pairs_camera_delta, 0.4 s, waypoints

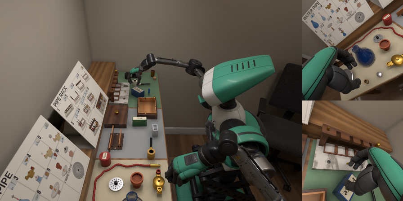R -117 -122 1385, -8 81 58, -90 -31 30, 35, tips 15 22 124, 23 72 125, 6 72 125, -10 40 66, -22 39 60. L 99 262 674, -4 81 59, 100 2 5, 31, tips 15 -24 124, 23 -70 125, 6 -70 125, -10 -41 66, -21 -39 59. Base. Camera 867, 5 -81 -59

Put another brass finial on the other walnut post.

R: position x=+142 y=+72 z=+61 rotation rx=+1.1 ry=-4.0 rz=-5.3 grip=+1 thumb thumb_x=+0 thumb_y=+0 thumb_z=+0 index index_x=+0 index_y=+0 index_z=+0 middle middle_x=+0 middle_y=+0 middle_z=+0 ring ring_x=+0 ring_y=+0 ring_z=-1 little little_x=+0 little_y=+0 little_z=+0 | L: position x=+0 y=+0 z=+0 grip=+1 thumb thumb_x=+0 thumb_y=+0 thumb_z=+0 index index_x=+0 index_y=+0 index_z=+0 ring ring_x=+0 ring_y=+0 ring_z=+0 little little_x=+0 little_y=+0 little_z=+0 | base forward=+0 left=+0 turn_left=+0.0
